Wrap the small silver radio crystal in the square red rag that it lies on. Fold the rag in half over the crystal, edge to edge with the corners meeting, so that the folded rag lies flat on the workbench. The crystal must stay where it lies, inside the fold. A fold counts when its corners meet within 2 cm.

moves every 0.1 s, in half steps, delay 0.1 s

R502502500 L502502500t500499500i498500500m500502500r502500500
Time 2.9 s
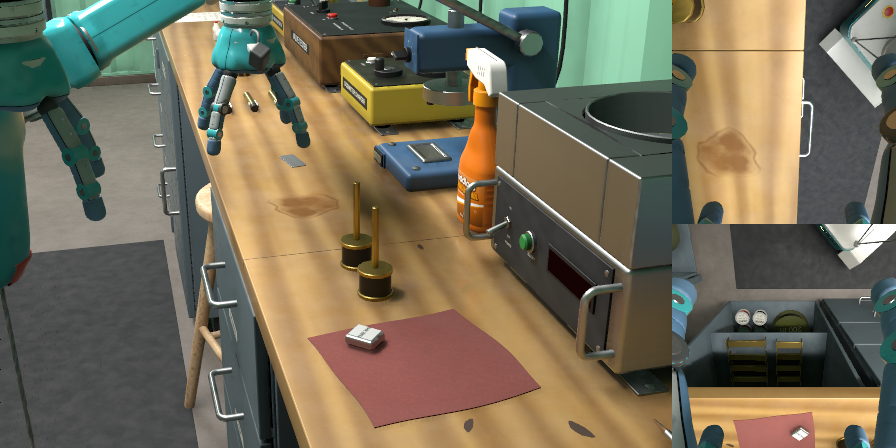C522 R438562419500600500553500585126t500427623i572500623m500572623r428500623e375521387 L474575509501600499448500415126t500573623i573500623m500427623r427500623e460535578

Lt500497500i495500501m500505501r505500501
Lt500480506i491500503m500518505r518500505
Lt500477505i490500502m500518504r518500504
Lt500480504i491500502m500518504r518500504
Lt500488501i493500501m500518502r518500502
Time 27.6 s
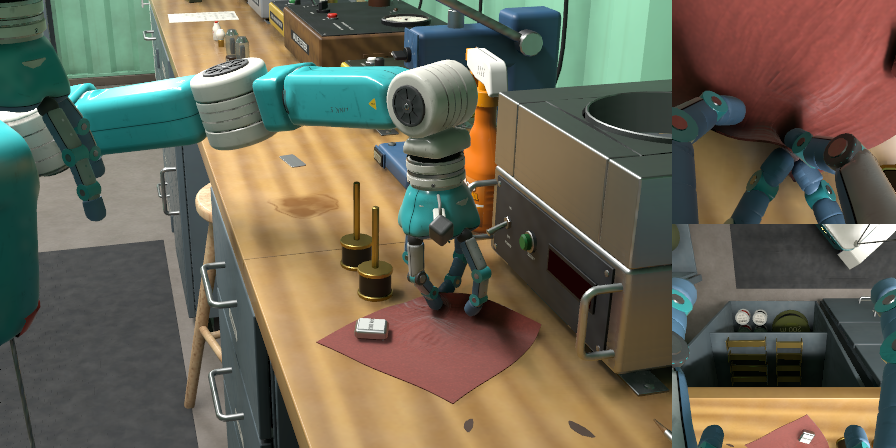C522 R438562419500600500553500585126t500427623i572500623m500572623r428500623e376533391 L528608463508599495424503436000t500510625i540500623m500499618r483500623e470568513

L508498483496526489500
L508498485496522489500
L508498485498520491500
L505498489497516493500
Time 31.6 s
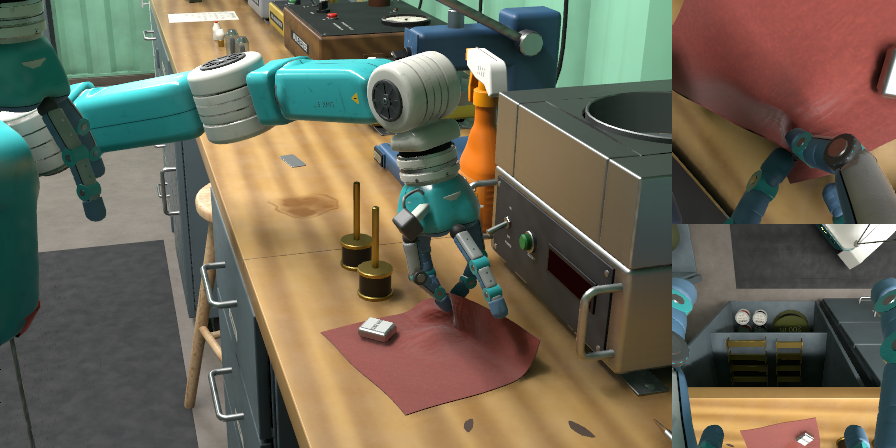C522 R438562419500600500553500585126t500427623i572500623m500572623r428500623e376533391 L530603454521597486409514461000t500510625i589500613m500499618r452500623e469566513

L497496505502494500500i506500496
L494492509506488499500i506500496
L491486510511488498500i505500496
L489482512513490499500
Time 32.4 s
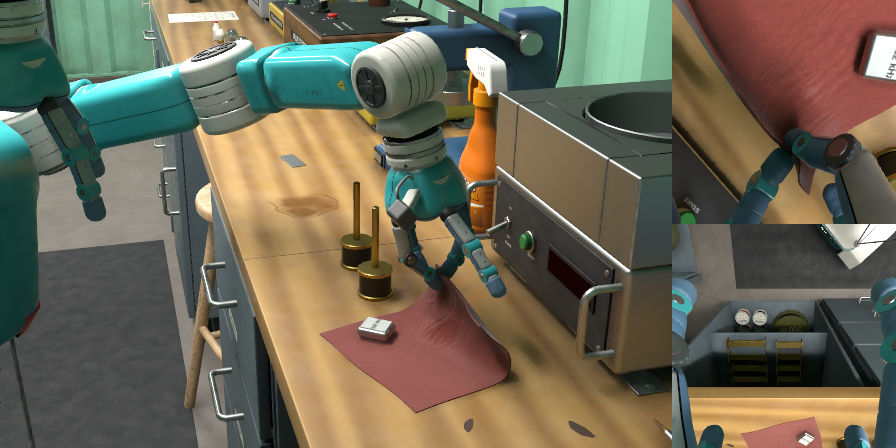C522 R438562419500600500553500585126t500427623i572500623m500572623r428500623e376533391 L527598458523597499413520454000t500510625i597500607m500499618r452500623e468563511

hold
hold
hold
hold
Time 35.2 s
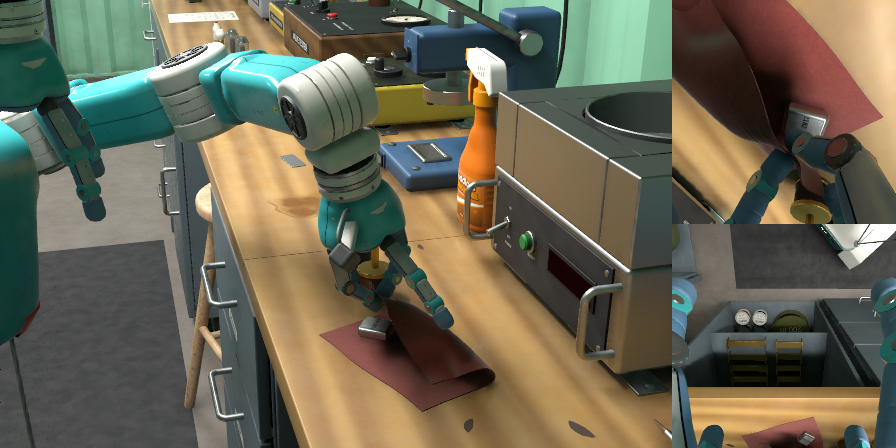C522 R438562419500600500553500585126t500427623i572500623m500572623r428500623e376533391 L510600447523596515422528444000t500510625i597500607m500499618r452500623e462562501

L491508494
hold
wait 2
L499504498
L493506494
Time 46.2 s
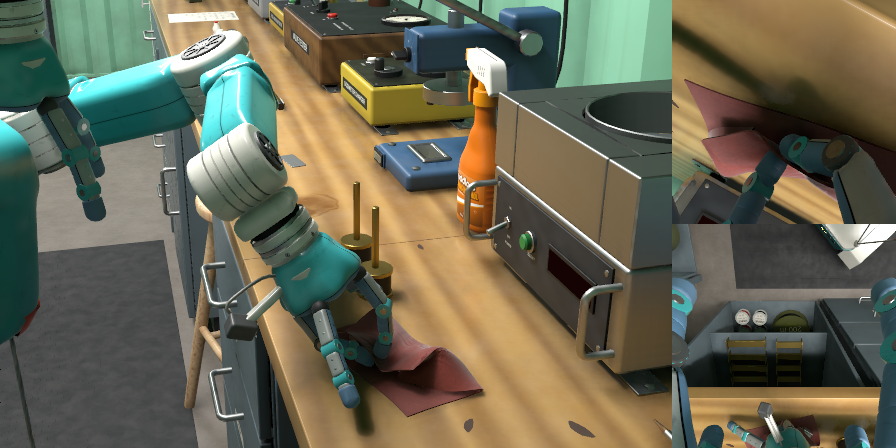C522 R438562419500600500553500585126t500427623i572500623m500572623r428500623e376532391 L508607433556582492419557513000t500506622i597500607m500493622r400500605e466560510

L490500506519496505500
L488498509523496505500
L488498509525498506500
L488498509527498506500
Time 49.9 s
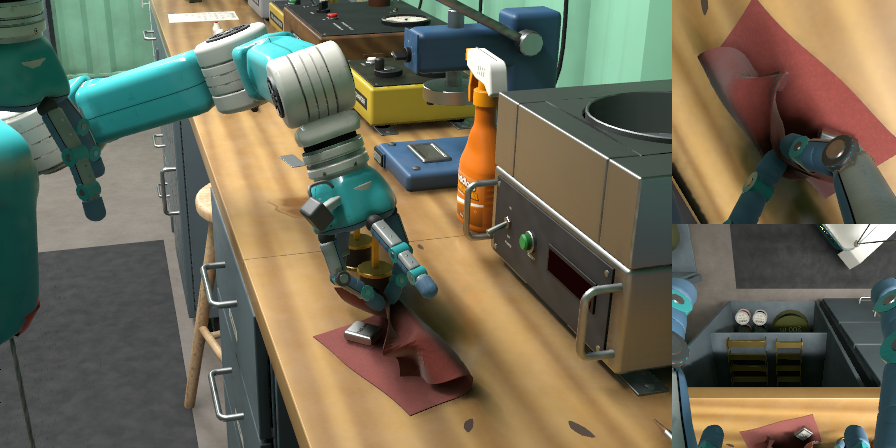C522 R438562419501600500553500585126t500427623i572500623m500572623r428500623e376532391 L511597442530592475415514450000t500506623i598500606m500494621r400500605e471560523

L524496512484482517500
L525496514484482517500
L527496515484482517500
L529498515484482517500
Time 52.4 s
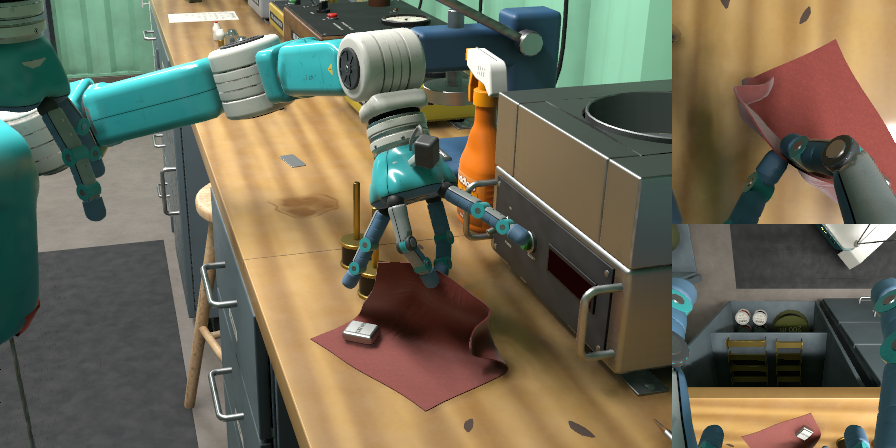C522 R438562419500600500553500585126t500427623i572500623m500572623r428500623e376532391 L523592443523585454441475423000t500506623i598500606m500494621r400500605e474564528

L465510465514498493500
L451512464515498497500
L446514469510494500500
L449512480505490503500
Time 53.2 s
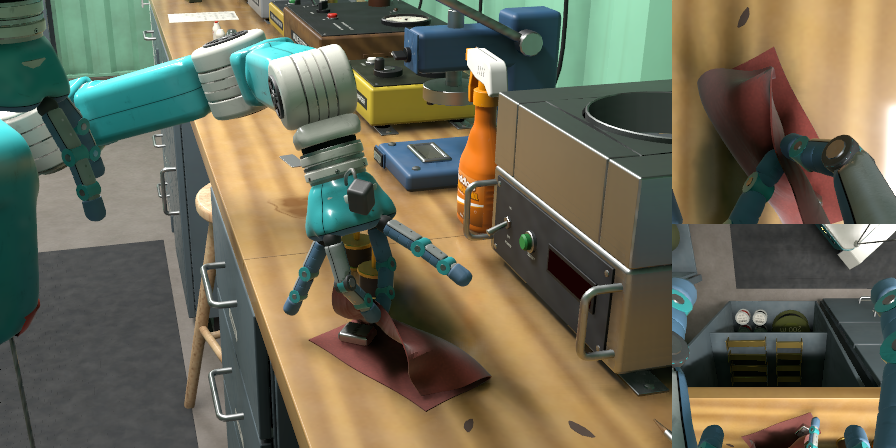C522 R438562419500600500553500585126t500427623i572500623m500572623r428500623e376532391 L508596435526591467443488419000t500507623i598500606m500494621r400500605e470561519

L499506504512524494500
L499504504514528493500
L500504502512530493500
L500504500510528492500
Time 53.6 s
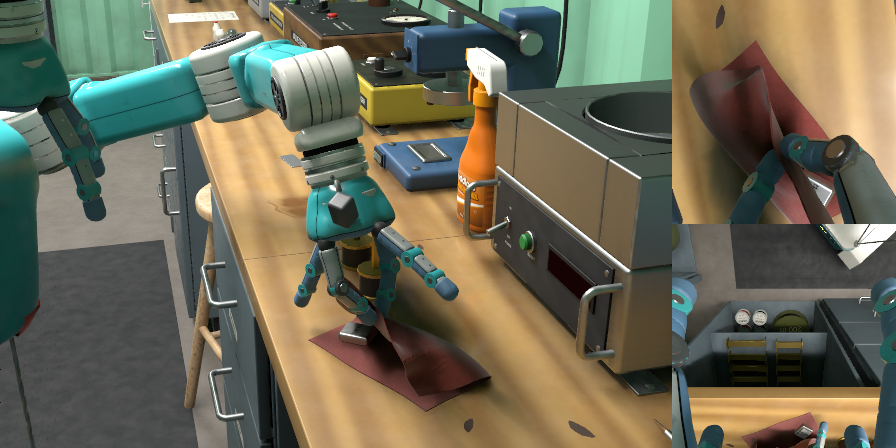C522 R438562419500600500553500585126t500427623i572500623m500572623r428500623e376532391 L508597435524593471428498431000t500507623i598500606m500494621r400500605e470561517

L501502502507516496500
hold
hold
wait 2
L500496500489500493500e507492524
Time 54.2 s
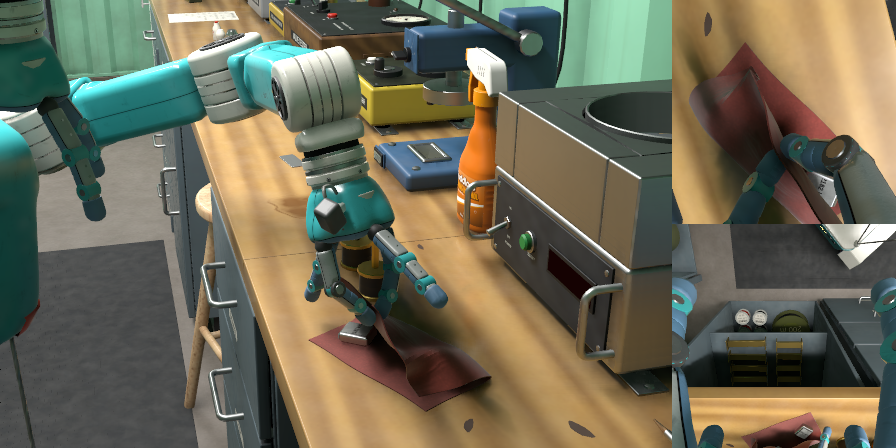C522 R438562419500600500553500585126t500427623i572500623m500572623r428500623e376532391 L508597436524593473421502439000t500507623i598500606m500494621r400500605e469561517

L500492498480500487500
L502492499478500487500
L502496490484502488500
L503500486492504492500
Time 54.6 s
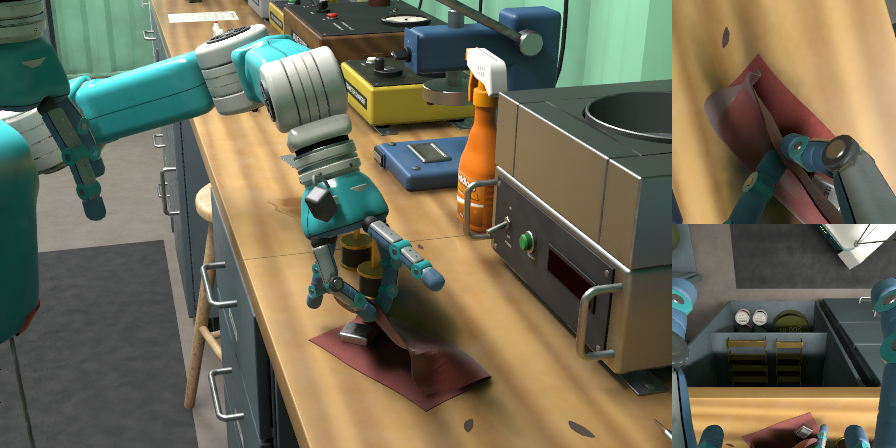C522 R438562420501600500553500585126t500427623i572500623m500572623r428500623e376532391 L508596435531587462421501438000t500507623i598500606m500494621r400500605e471560523

L505504487499504498500
L504504493
hold
hold
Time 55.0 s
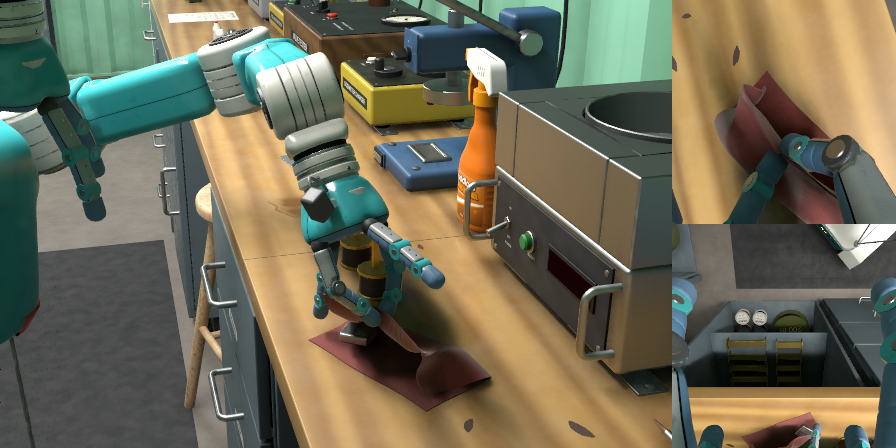C522 R438562419500600500553500585126t500427623i572500623m500572623r428500623e376532391 L509596432533585459420502440000t500507623i598500606m500494621r400500605e471561523

hold
hold
L503500495504506493500
L504500491507510487500
L504502491509510486500
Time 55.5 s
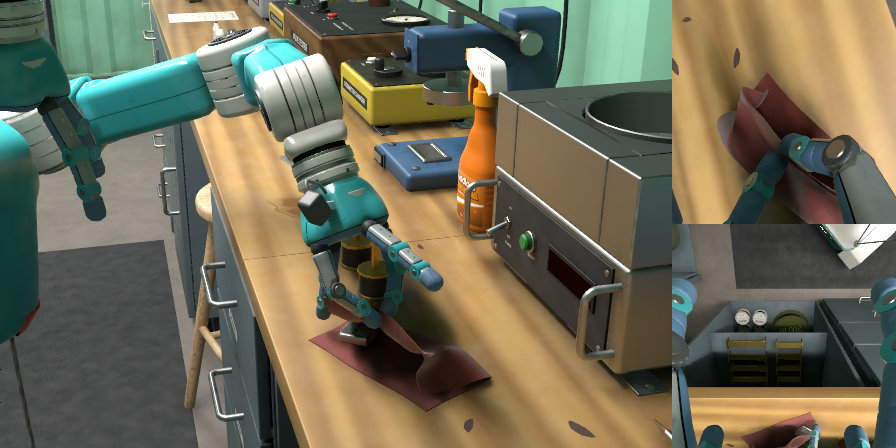C522 R438562419500600500553500585126t500427623i572500623m500572623r428500623e376532391 L509596431535585459418506443000t500507623i598500606m500494621r400500605e471561522

L504506493509510486500
L503508495506508491500
L500508498505504497500
hold
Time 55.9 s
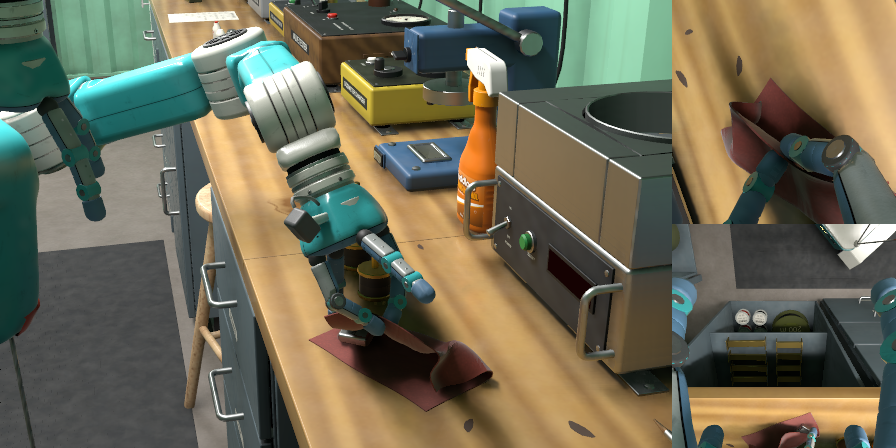C522 R438562419500600500553500585126t500427623i572500623m500572623r428500623e376532391 L510597430539584462416516449000t500507623i598500606m500494621r400500605e470560520

hold
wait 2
L496496507497494503500
L491492512494488507500
L484494515496486507500
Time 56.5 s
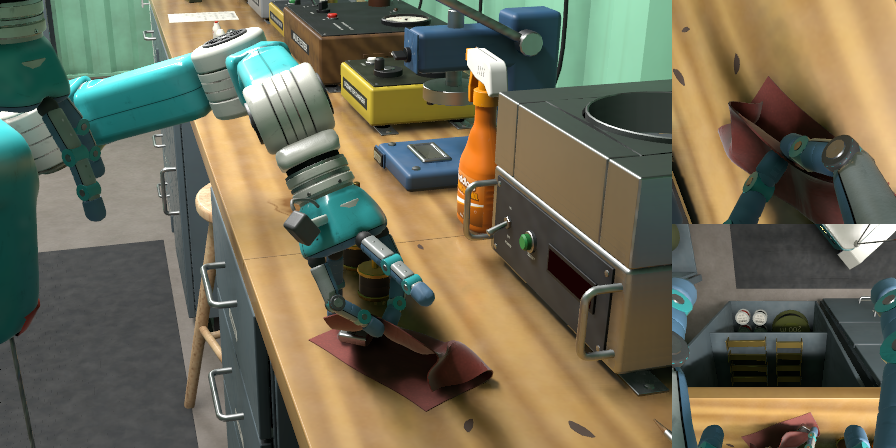C522 R438562419500600500553500585126t500427623i572500623m500572623r428500623e376532391 L509597430539584463416515447000t500507623i598500606m500494621r400500605e470560520

L480502514501486504500
L483508512508488502500
L488508509512492501500
L492506506508496500500
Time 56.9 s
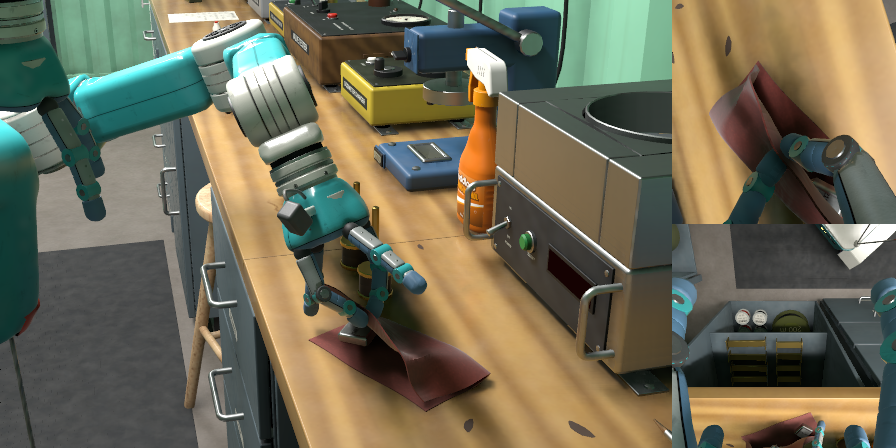C522 R438562419500600500553500585126t500427623i572500623m500572623r428500623e376532391 L506596433539586467422513439000t500507623i598500606m500494621r400500605e470558522

L498504501504498499500
hold
hold
hold
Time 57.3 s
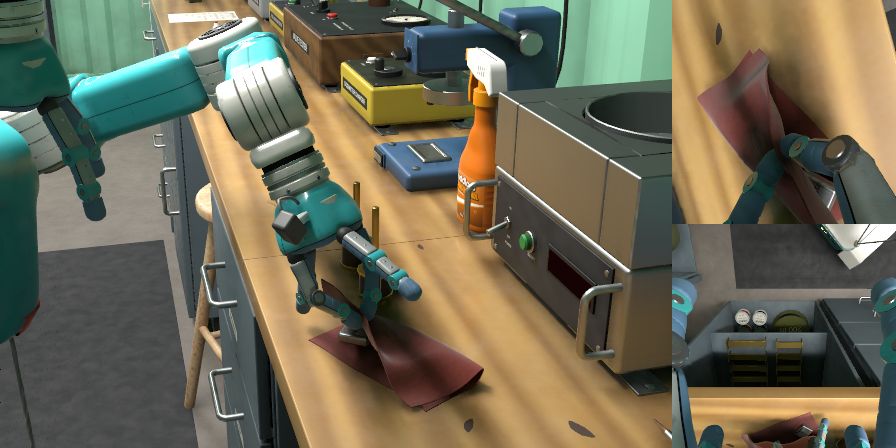C522 R438562419500600500553500585126t500427623i572500623m500572623r428500623e376532391 L504597434540587472423516438000t500507623i598500606m500494621r400500605e469558520

hold
L501506504503498507500
L502514509509496512500
L502520509513494513500
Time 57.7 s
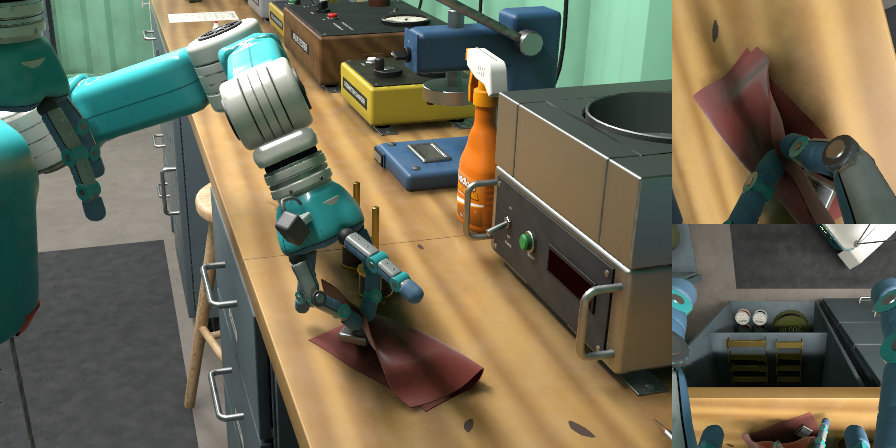C522 R438562419501600500553500585126t500427623i572500623m500572623r428500623e376532391 L505598435538589474423514438000t500507623i598500606m500494621r400500605e469558520

L501520506516494512500
L503518505517496508500
L501516502515496506500
L501510502509498504500
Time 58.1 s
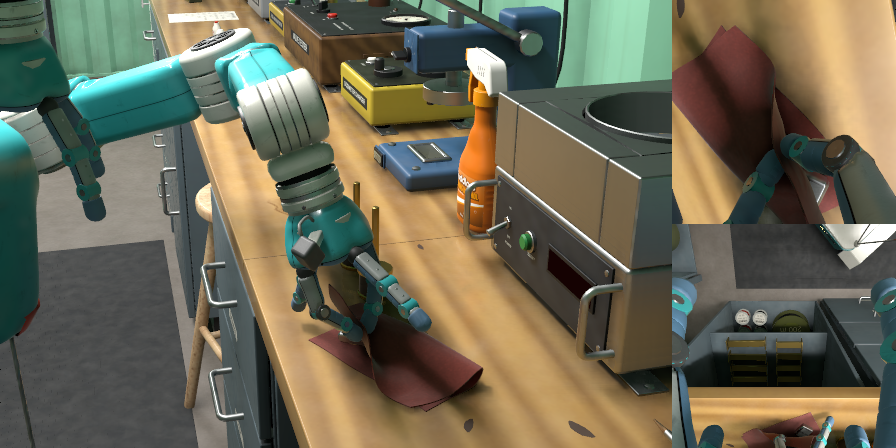C522 R438562419500600500553500585126t500427623i572500623m500572623r428500623e376532391 L505602436531594486424516436000t500507623i598500606m500494621r400500605e468560514

hold
hold
hold
L502502499506496493500
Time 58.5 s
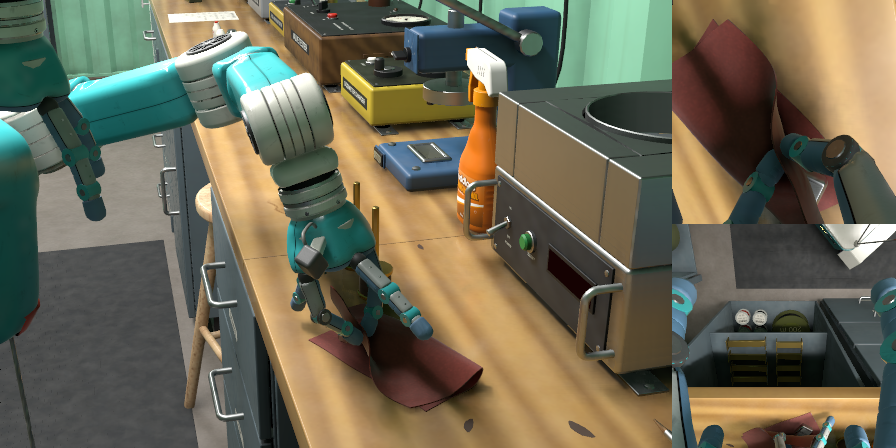C522 R438562419500600500553500585126t500427623i572500623m500572623r428500623e376532391 L505603437530595489424517437000t500507623i598500606m500494621r400500605e467560511

L505504497513494489500
L503504497518496486500
L503504497518496486500
L505504497516494485500
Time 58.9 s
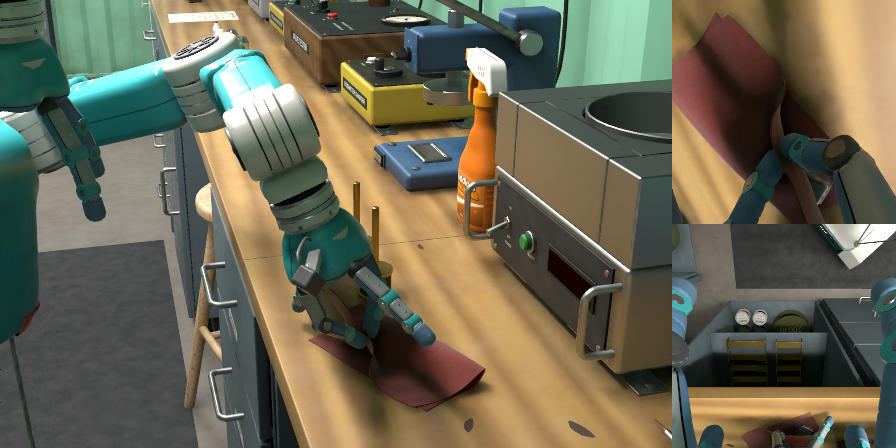C522 R438562419500600500553500585126t500427623i572500623m500572623r428500623e376532391 L505604436538592500428530437000t500507623i598500606m500494621r400500605e464560506

L505504497513494487500
L502502499508496492500
hold
hold
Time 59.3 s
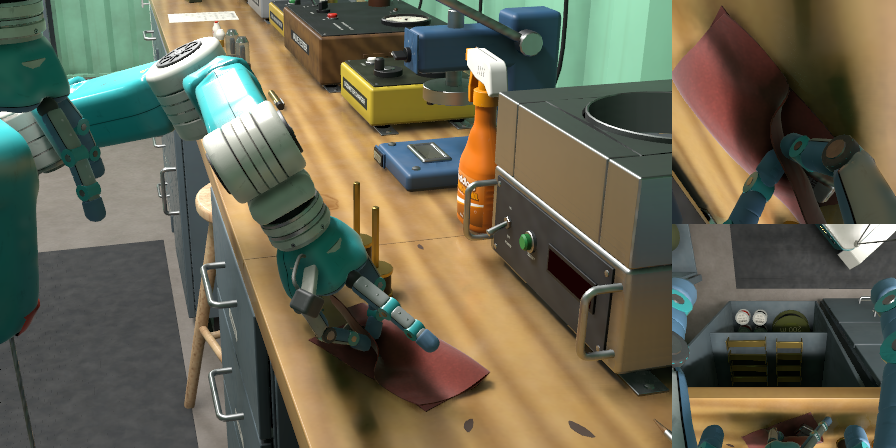C522 R438562419500600500553500585126t500427623i572500623m500572623r428500623e376532391 L506604436545589509434540437000t500507623i598500606m500494621r400500605e461560501

L502502500
Lt500507500
Lt500510499
Lt500511499
Lt500514500
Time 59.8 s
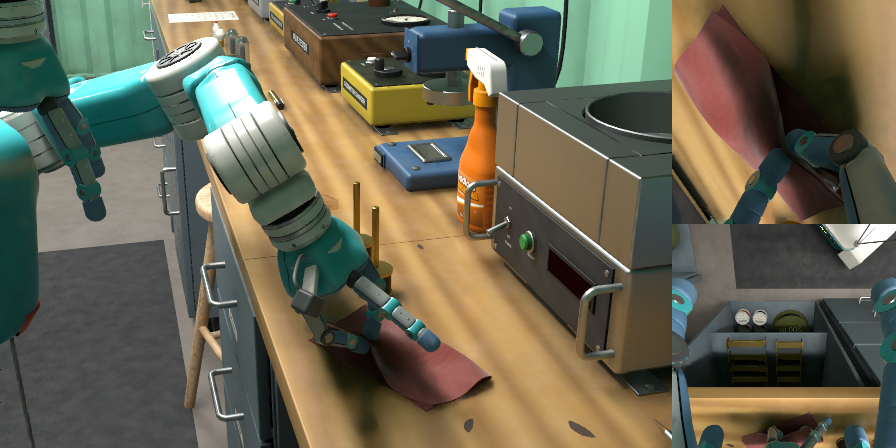C522 R438562419500600500553500585126t500427623i572500623m500572623r428500623e376532391 L506604436545589508434540437001t500512623i598500606m500498619r400500605e461560500

Lt500517501
Lt500517501
hold
hold
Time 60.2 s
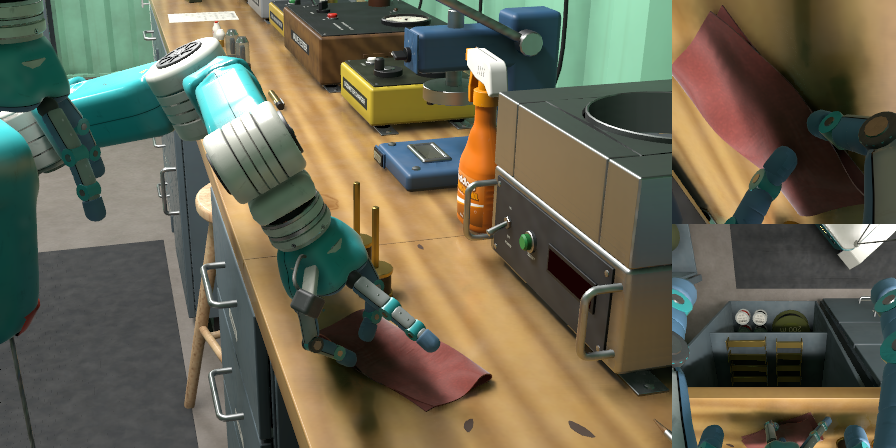C522 R438562419500600500553500585126t500427623i572500623m500572623r428500623e376532391 L506604436545589508434540437016t500531623i598500606m500501617r400500605e461560500

hold
hold
L498484500t500512500i478500513m500485505r521500514
L497462497t500520500i460500517m500450508r543500518
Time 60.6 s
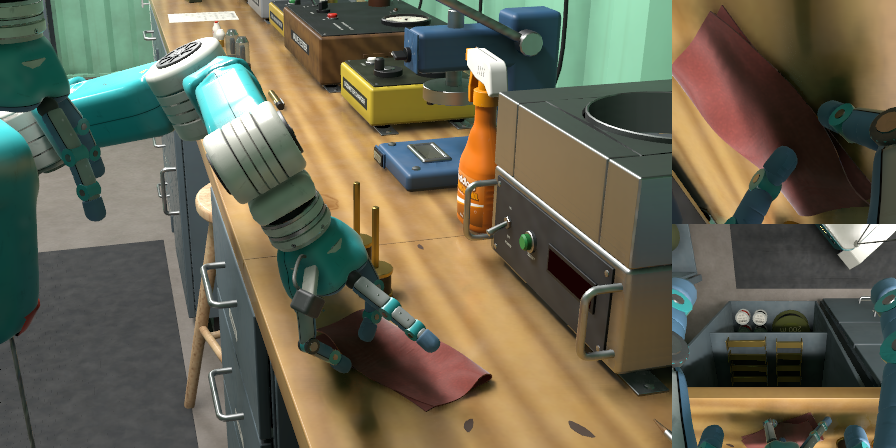C522 R438562419500600500553500585126t500427623i572500623m500572623r428500623e376532391 L506604436545589509434540437022t500537623i598500607m500501617r401500606e461560500

L497444497t500523500i471500513m500438506r528500514
L496434499t500524500i493500505m500443501r508500505
L492430508m500463497
L486432515
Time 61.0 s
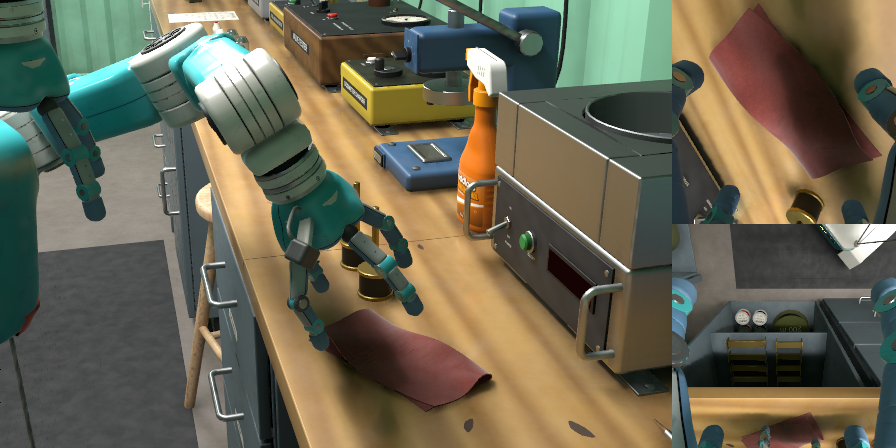C522 R438562419500600500553500585126t500427623i572500623m500572623r428500623e376532391 L505591436545589508433540437114t500566624i570500623m500439626r429500623e457556498

L480434524t500505499
L474438531t500502499
L476450531t500501500
L482466526
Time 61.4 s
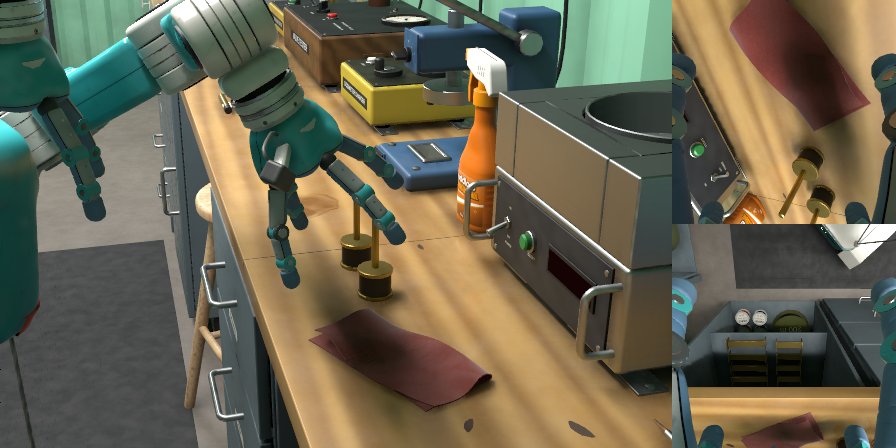C522 R438562419500600500553500585126t500427623i572500623m500572623r428500623e376532391 L500576441545589508433540437126t500572623i573500623m500427623r427500623e456548503

L490482516501500502500
hold
L500502500500500500500
hold
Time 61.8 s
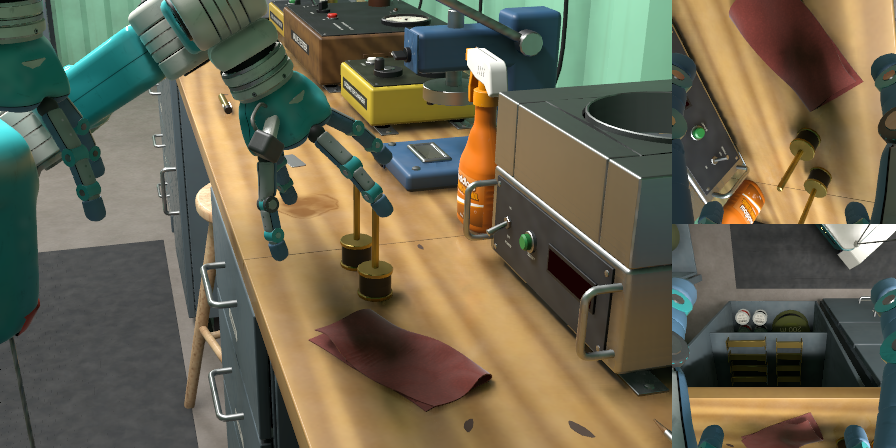C522 R438562419500600500553500585126t500427623i572500623m500572623r428500623e376532391 L498573444545589509433540437126t500573623i573500623m500427623r427500623e456544507

L502502500
hold
hold
hold
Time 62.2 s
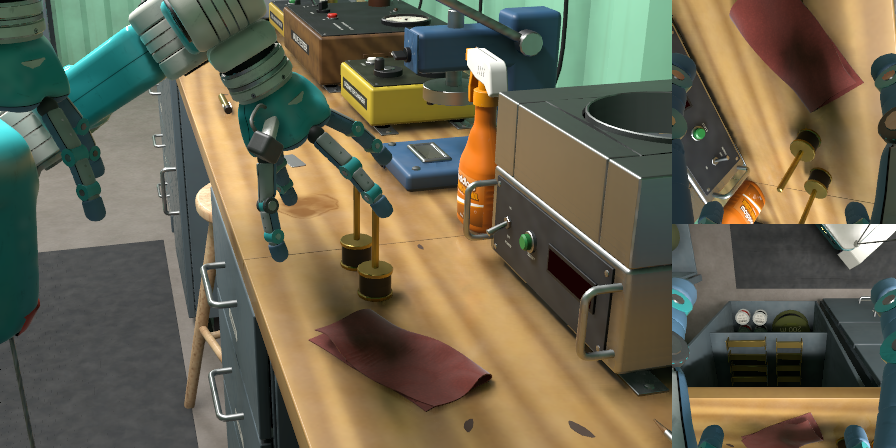C522 R438562419500600500553500585126t500427623i572500623m500572623r428500623e376532391 L498573444545589509433540437126t500573623i573500623m500427623r427500623e457544507

hold
hold
hold
hold
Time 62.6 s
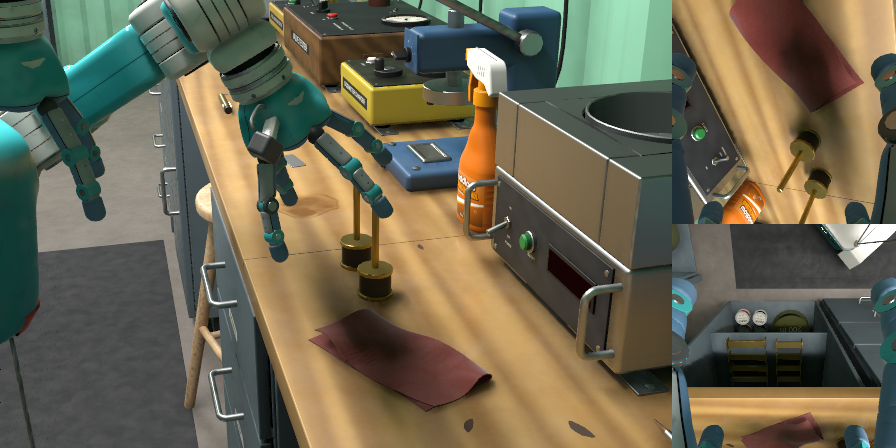C522 R438562419501600500553500585126t500427623i572500623m500572623r428500623e376532391 L498573444545589509433540437126t500573623i573500623m500427623r427500623e457544507

done
